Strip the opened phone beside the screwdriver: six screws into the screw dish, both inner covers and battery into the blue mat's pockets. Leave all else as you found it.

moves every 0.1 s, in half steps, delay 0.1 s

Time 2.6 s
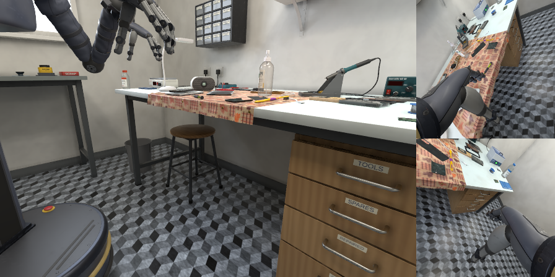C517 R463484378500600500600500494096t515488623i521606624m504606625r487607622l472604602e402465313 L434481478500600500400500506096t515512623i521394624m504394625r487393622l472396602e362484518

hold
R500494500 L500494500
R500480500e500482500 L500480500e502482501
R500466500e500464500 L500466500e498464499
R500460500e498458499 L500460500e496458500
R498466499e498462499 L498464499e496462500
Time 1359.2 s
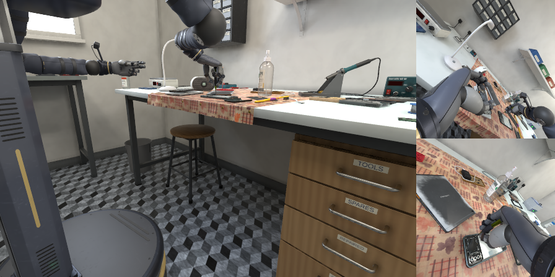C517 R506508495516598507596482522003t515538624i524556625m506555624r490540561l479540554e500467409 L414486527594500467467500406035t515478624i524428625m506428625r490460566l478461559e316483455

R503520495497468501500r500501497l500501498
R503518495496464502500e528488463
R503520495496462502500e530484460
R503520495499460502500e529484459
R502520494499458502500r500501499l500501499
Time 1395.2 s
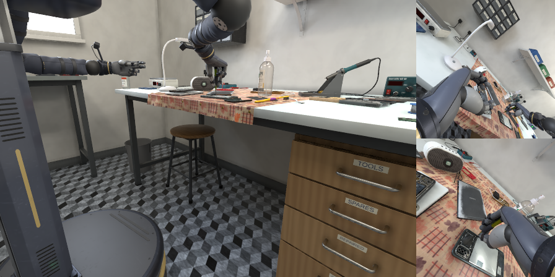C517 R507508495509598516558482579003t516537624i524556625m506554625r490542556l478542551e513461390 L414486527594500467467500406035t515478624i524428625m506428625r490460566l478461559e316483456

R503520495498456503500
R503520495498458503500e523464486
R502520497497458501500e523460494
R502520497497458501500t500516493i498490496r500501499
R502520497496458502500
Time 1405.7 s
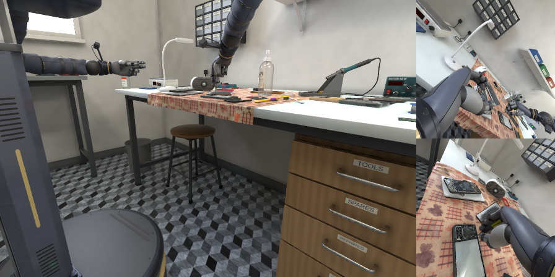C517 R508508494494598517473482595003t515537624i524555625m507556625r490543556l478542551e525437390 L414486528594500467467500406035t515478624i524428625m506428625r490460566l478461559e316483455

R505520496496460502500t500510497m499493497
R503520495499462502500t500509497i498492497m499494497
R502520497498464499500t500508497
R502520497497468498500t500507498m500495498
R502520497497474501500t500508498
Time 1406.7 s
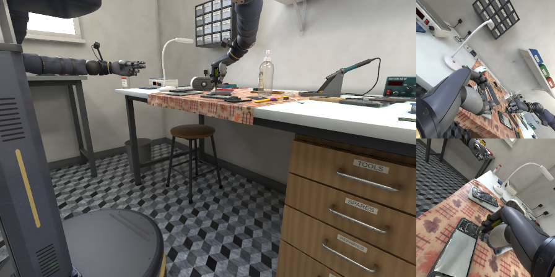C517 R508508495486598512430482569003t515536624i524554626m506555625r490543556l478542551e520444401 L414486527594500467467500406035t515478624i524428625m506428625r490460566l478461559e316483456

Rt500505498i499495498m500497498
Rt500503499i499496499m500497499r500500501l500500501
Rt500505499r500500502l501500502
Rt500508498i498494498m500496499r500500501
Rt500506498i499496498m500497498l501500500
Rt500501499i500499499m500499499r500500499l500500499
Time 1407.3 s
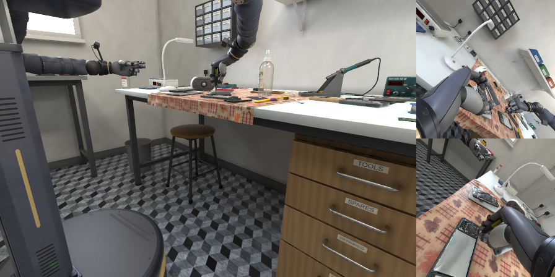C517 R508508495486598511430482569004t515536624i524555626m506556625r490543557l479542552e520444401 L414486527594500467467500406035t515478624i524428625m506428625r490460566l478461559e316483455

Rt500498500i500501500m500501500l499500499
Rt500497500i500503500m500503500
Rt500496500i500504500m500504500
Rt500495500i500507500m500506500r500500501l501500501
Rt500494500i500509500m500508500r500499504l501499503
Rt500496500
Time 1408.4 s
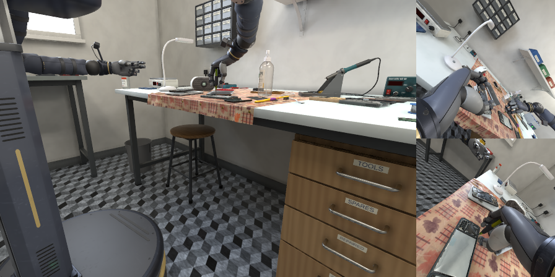C517 R508508495487598512432482571023t515528624i523566626m506566625r490539563l478540557e520444401 L414486528594500467467500406035t515478624i524428625m506428625r490460566l478461559e316483455

R499520494497548501500e516482460
R499520494498550499500e518472469
R497520493497550501500r500501501l501499501
R497520493497544501500
R497520493497536501500
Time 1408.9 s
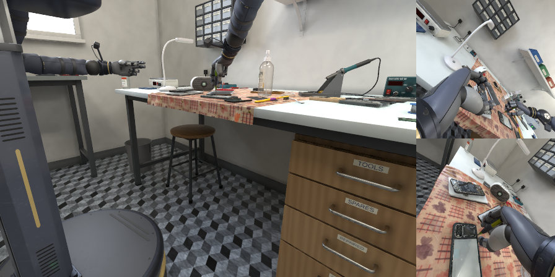C517 R508508495493598516470482594023t515528624i523566626m506566625r490540565l478540559e525437392 L414486527594500467467500406035t515478624i524428625m506428625r490460566l478461559e316483455

R497520493497532501500e502500494
R496520495497532501500e492536483
R496520495497534501500e485558476
R499522494497544501500e476572475
R500522496497558501500e469576485
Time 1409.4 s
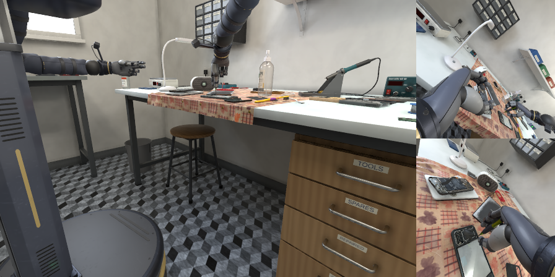C517 R507508495498598518501482598023t515528624i523566626m506566625r490540566l479539559e525438389 L414486527594500467467500406035t515478624i524428625m506428625r490460566l478461559e316483456

R501520498497568501500e464574501
R500520500497576501500e459570519
R500520500498582499500e455566537
R498520499498584499500e450562556
R497520501497584501500e444554569
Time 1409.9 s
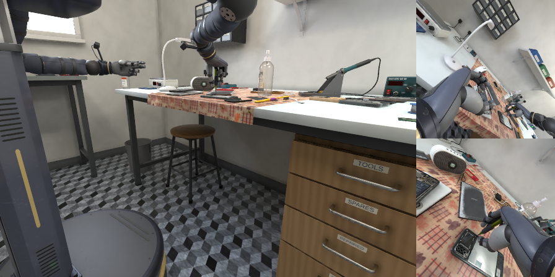C517 R507508495509598516563482576023t515528624i523566626m506566625r490540566l479539559e516456391 L414486527594500467467500406035t515478624i524428625m506428625r490460566l478461559e316483455

R497520501497584501500e439546577
R497520501497578501500e440536575
R498520499497564501500e447524564
R501520498497544501500
R501520498497522501500
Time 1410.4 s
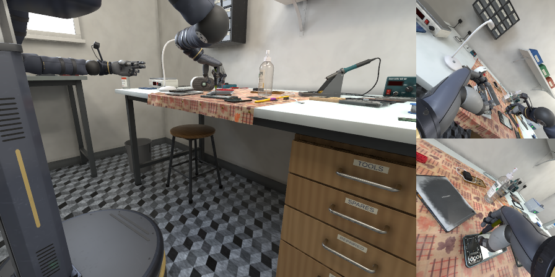C517 R506508495517598507597482519023t515528624i523566626m506566625r490540566l479539559e501466409 L414486528594500467467500406035t515478624i524428625m506428625r490460566l478461559e316483455

hold
R500520496496502502500
hold
hold
R502520497497500501500
hold
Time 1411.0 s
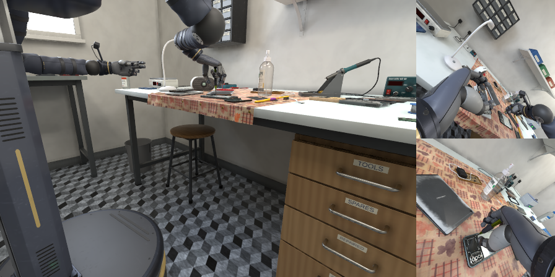C517 R506508495517598506598482513023t515528624i523566626m506566625r490540566l479539559e499467412 L414486527594500467467500406035t515478624i524428625m506428625r490460566l478461559e316483455

hold
Rt500504500i500494500m500495500
hold
Ri500494500m500495500
Rt500503501i500494500m500495500
Rt500503501m500495500
Rt500504500m500495500
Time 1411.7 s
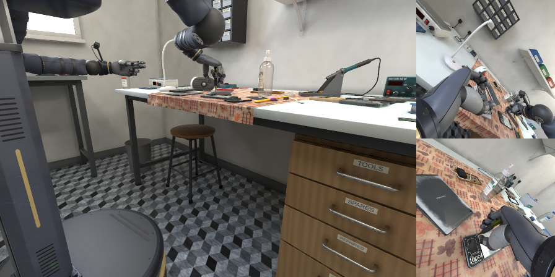C517 R506508495517598506597482513013t515532624i523559626m506560625r490540566l479539559e499467412 L414486527594500467467500406035t515478624i524428625m506428625r490460566l478461559e316483455

Rt500502499i500497499m500499500
Rt501506498i499495498m500498498r500500499
R500520496496498502500t501511496i499492497m500495497r500500497l500500497
R500520496496492502500t502517494i498489496m500492496
R500520496499486502500t502517494r500500497l501500497
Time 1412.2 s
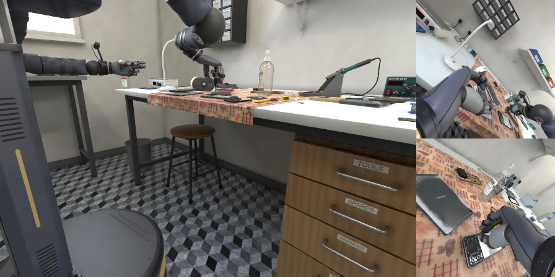C517 R507508495517598505597482515005t515537624i524556626m506556625r490540564l479539558e499467412 L414486528594500467467500406035t515478624i524428625m506428625r490460566l478461559e316483455

R500520496499482502500t502517494i497489496m500493497r500500497l501501498
R500520496496478502500l501501498
R500520496496474502500r500500497l500500498
R502520494497468501500r500500497l500500498
R502520494499464502500
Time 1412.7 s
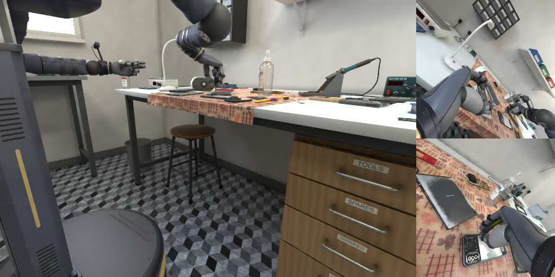C517 R506508495516598509592482534003t515537624i524555626m506556625r490540560l479540554e503466407 L414486528594500467467500406035t515478624i524428625m506428625r490460566l478461559e316483455

R502520494498462503500t502516494r500501498l500501498
R502520494496460502500e530480460
R502520494497458501500t501515495i498490496r499501498l500501498
R502520494497456501500t501514495r499501499
R502520494496456502500m499494497
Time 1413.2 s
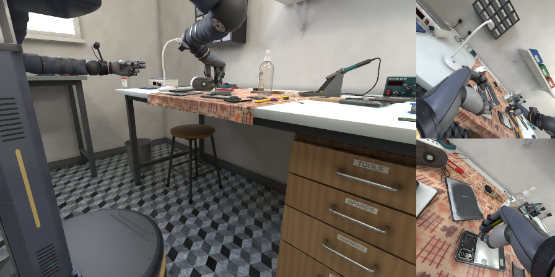C517 R507508495513598514573481566003t515537624i524555626m506556625r490541557l478541551e511461397 L414486528594500467467500406035t515478624i524428625m506428625r490460566l478461559e316483455

R504520493498458503500t502513495r500502499
R504520493498458503500i497491496
R503520495496458502500
R503520495497458501500
R503520495497456501500t503516494i497489496m500494497e521466485
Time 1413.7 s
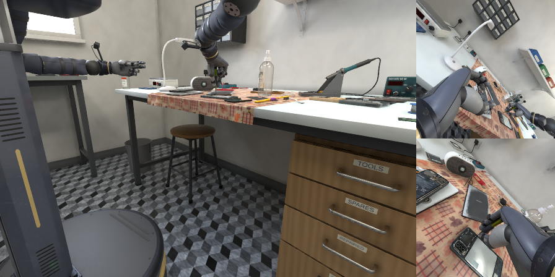C517 R507508495506598517541482589003t515537624i524555625m506555624r490543556l478541551e517454388 L414486527594500467467500406035t515478624i524428625m506428625r490460566l478461559e316483455

R504520493496456502500t503517494e523460494
R504520493496458502500i498488496m500493497e520460499
R503520495497458501500e519456507
R503520495497458501500t503516494e518450516
R503520495496460502500t503514495i497490496m500494498e515448524
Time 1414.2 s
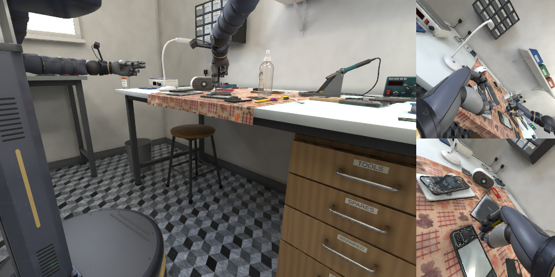C517 R507508494499598518502482598002t514538624i525554626m506555625r490543556l478541551e523442387 L414486527594500467467500406035t515478624i524428625m506428625r490460566l478461559e316483456

R505520496496464502500t503512496i497492497m500495498e510460525
R505520496497466501500t502510497i497494498e501492517
R505520496497464501500t502509497m500496498e491528503
R505520496497462501500t501507498i498494498m500497499e485546505
R505520496497460501500i499494498m500498499
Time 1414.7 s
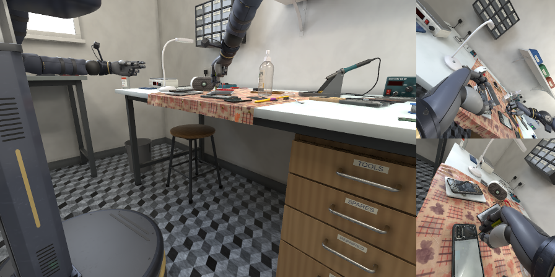C517 R508508495493598516469482593003t515537624i524555626m506555625r490543556l478541551e525436391 L414486527594500467467500406035t515478624i524428625m506428625r490460566l478461559e316483455

R504520498497460501500t501506498i499495498
R502520497497464501500t501505498
R502520497497468501500l500500501
R502520497498472499500t501507498i498494498r500500501
R502520497498476499500t501511497i498492497m500495498
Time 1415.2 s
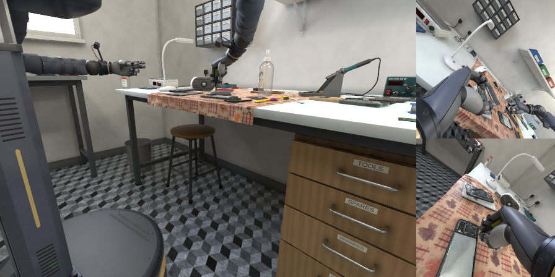C517 R508508495488598513440482578003t515537624i525555626m506556625r490543556l478541551e522443396 L414486528594500467467500406035t515478624i524428625m506428625r490460566l478461559e316483456

R502520497497480501500t502514495i497491496m500494497
R501520498496484500500i497491497r500500499l500500499
Rt502512496m500494498
R502520497498496499500i498492497
Rt501511496m500495498
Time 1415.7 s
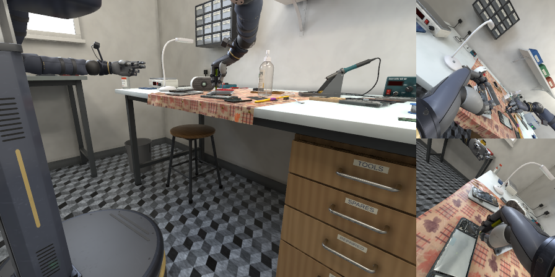C517 R508508495486598511430482569002t514538624i524555626m506555625r490543556l478542551e520444401 L414486527594500467467500406035t515478624i524428625m506428625r490460566l478461559e316483456

Rt501509497i498493497m500496498
Rt501508498i498494498
hold
Rt501507498i499495498m500497499
Rt500503499i499498499m500499499
Rt500499500i500501500m500501500
Rt500498500i500502500m500502500
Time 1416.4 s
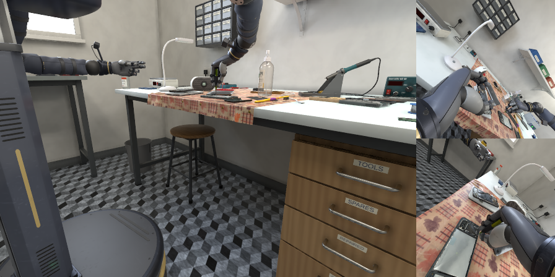C517 R508508495486598512429482568003t514537624i525555626m505556625r490543556l478541551e520444401 L414486527594500467467500406035t515478624i524428625m506428625r490460566l478461559e316483456

Rt500497500i500503500m500503500
Rt500496500i500504500m500504500
Rt500493500i500510499m500509500r500500503l501499503
Rt501494500i499509499r500499504
Ri499506499m501505500r500498507l501498506
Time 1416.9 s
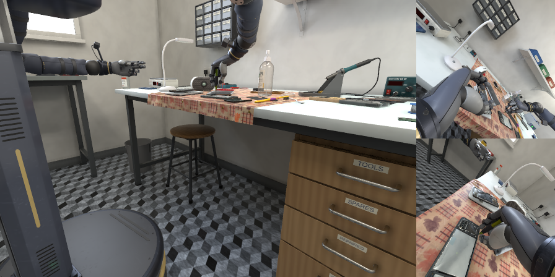C517 R508508495486598512429482568014t514532624i525561626m505561625r490543556l478541551e520444401 L414486527594500467467500406035t515478624i524428625m506428625r490460566l478461559e316483456

Ri499501500
R500520496497502501500r500500503l500500503
R499520497497516501500r500500502l500500502
R498520496496534500500r500500502l500500502
R499520494496546500500e514486459
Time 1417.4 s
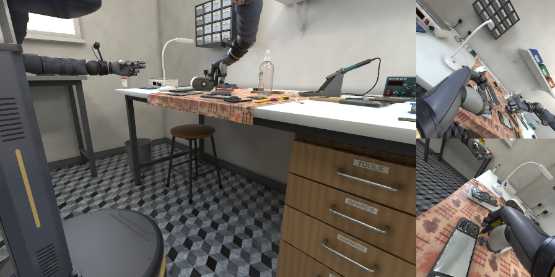C517 R508508495487598512433482572023t515528624i524566625m506566625r490541563l478540557e520444400 L414486528594500467467500406035t515478624i524428625m506428625r490460566l478461559e316483456

R500520493498550499500r500500502e518472464
R499520494498552499500r500499501e519462474
R497520493497546501500e515462488
R497520493497538501500e509472497
R497520493497534501500e503492495
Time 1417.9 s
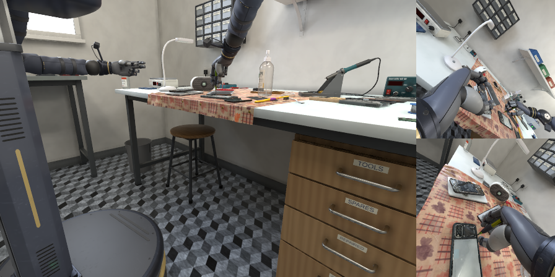C517 R508508495493598516471483594023t515528624i524566625m506566625r490540566l478539559e525435392 L414486527594500467467500406035t515478624i524428625m506428625r490460566l478461559e316483455

R496520495499532502500e496520488
R496520495499532502500e487548480
R498520496497542501500e475576472
R499520497496556500500e465590477
R499520497497568501500e458588492
